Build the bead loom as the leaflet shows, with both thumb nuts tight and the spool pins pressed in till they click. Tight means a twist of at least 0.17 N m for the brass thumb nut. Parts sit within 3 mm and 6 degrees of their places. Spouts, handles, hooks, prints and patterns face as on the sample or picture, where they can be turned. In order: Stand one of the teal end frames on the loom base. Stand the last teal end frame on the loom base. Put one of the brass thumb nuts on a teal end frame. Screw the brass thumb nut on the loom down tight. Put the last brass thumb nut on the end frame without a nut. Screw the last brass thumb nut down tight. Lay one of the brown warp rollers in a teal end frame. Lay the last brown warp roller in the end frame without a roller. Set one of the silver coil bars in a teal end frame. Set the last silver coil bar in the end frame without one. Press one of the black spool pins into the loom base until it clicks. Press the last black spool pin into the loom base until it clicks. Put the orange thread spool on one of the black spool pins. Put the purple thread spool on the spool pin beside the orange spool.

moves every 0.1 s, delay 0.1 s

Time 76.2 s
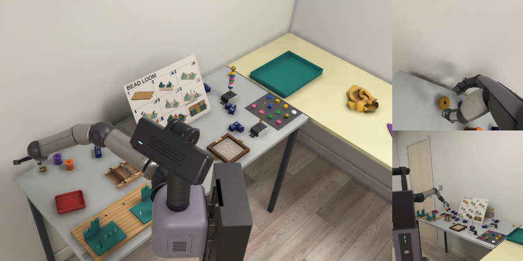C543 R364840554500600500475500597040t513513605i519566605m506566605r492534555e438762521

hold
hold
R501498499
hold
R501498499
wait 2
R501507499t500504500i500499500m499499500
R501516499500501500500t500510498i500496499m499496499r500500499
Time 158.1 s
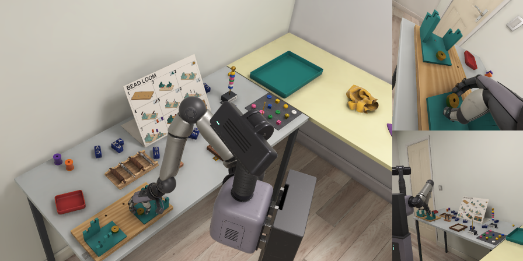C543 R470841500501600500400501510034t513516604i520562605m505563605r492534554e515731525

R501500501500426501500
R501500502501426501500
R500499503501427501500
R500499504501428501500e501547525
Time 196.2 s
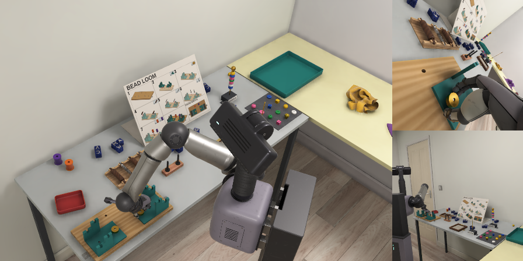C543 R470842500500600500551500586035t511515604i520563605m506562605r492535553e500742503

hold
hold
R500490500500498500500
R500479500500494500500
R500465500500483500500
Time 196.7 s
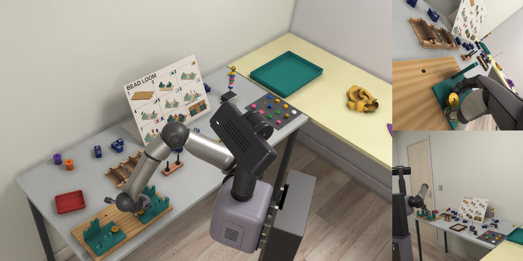C543 R470841500500600500551500586034t512516604i520563605m505562605r492534555e500741503

R501455500500471500500
R500452502500462500500
R500454507500458500500
R499462516500457500500e538464517
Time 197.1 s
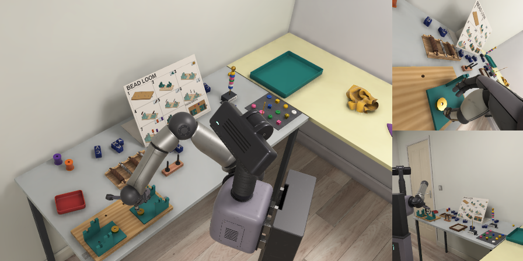C543 R470831500500600500532500595034t512516604i520563605m505562605r492534555e507731505

R498470526500457500500e539470524
R496481537500456500500e538478531
R495490545500456500500
R495496551500456500500
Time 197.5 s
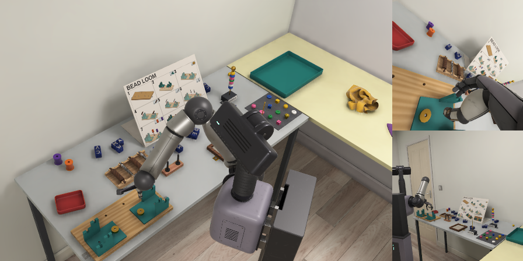C543 R469818508500600500478500598034t512516604i520563605m505562605r492534555e519720512

R495498553500456500500
R495499553500456500500
R495500554500456501500
R496500554501456501500
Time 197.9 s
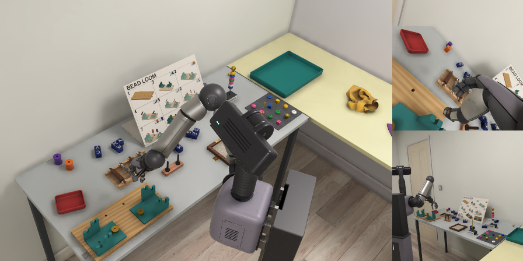C543 R466817525500600499434501575034t512516604i520563605m505562605r492534555e531719528

R496501553500457500500
R497502547500461500500e501496496
R495501542501466501500e467487460
R493497537502469502500e452491452
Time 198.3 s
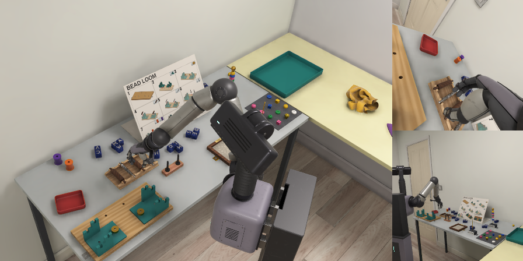C543 R465818542501600498407502536034t512516604i520563605m505562605r492534555e539721537

R492498537502466502500e455506472
R493503537500462501500e468523503
R497514535499458500500e477535525
R499522531499457500500e482542534
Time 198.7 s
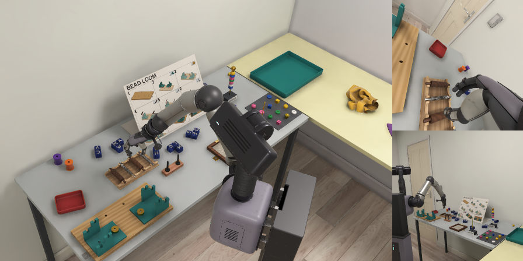C543 R462818554500600500400500499034t512516604i520563605m505562605r492534555e526722526

R500531523500457500500
R500536516500458500500
R501535509500464500500
R501530504500472500500
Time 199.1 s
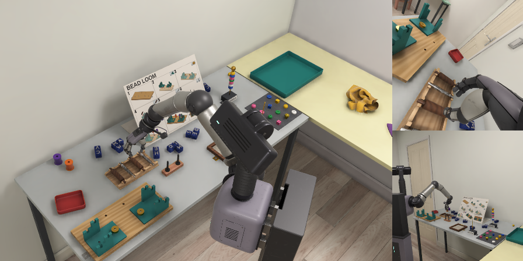C543 R461827563500600500412500452034t512516604i520563605m505562605r492534555e519736537

R501519501500482500500
hold
hold
hold
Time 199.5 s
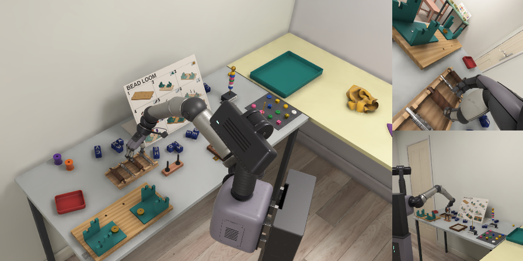C543 R461835565501600499427500431034t512516604i520563605m505562605r492534555e516747541

hold
R500510499501501501500t500503500i500497500m500497500
R500520498t501505500i499498500m500498500
R500526498t502515497i499493499m500493498r500500498
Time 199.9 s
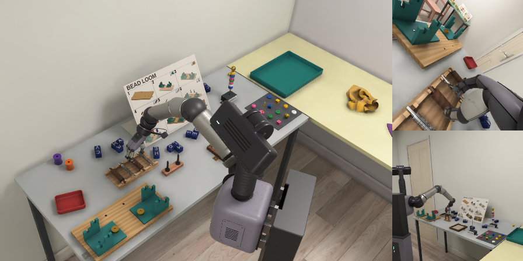C543 R461837565500600500428500431031t512517604i520561605m505561605r492534555e516747542

R500524498t501504499i499498500m500498499r499500500
R500517499t500497500i500500501m500500501r500500501
Rr500500501
Rt499495501m500502501
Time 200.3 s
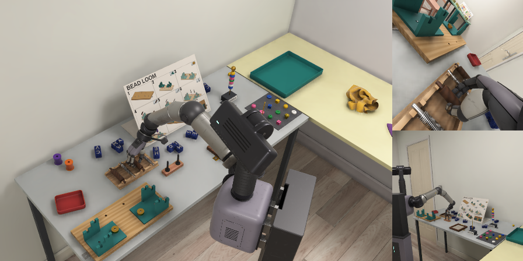C543 R461845565500600500427500431024t513522604i520559605m505559605r491534555e515752543

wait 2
Rt500505501i500493500m500494500
Rm500495500
Rt500505500i500493499m500494500
Rt500506500m500494500
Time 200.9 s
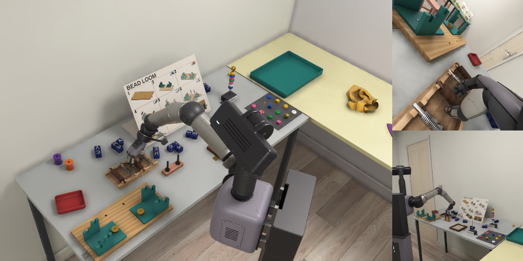C543 R461845565500600500427500431021t513522605i520555606m505556606r492534556e515753543

Rt500503499m500499499
Rt500507498i499495499m500498498r500500499
Rt501511496i499493498m500496497r500500497
R500497499t501513496i499492498m500494498
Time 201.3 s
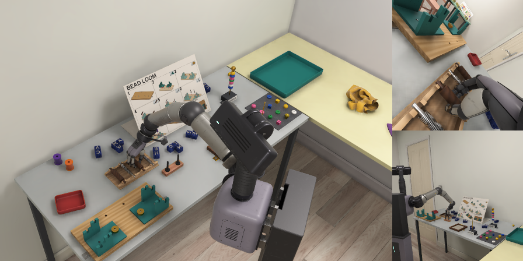C543 R460845565500600500427500431019t513523605i520554606m505555606r492534556e515753543

R500489499e498493495
R500478499501500499500r500500498
R500461498502500498500r500500498
R501448496504499496500r500500498
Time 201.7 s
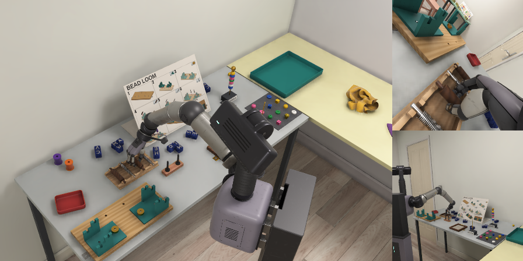C543 R460842565500600500427500431017t513524604i520553606m506554605r492534552e515751542

R503439491505499494500
R507439482506500493500r500500498
R514452467506500492500e506450459
R521468453506500492500e507452454
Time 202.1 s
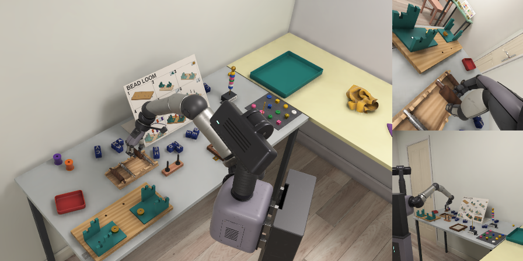C543 R461825563505600505428507431017t513524604i520553606m506554605r492534550e517738535

R526483443506500493500r500501498e508458452
R528493439506500493500
R529498438506500493500
R529499437505500493500
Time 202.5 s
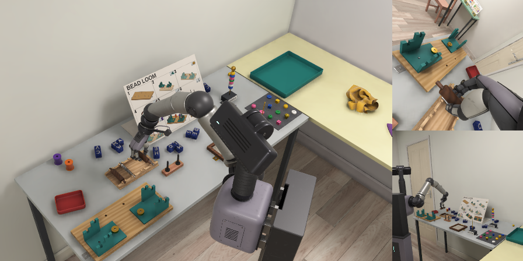C543 R469817547512598512429518432017t512524604i520553606m506554605r492535548e520723520

R529500436505500494500t502512497m499495498r500501499
R528503437505500493500e511481451
R526514443506500493500e503491457
R522526452506500492500e493500467
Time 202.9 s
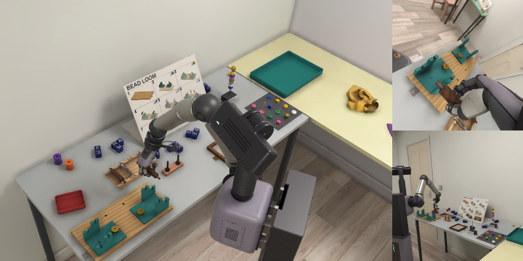C543 R479817527519596519430527434017t513524604i520553606m505554605r492536547e525715505

R515533467505500493500e486508484
R508532482504500495500e483511497
R503522493e487509503
hold
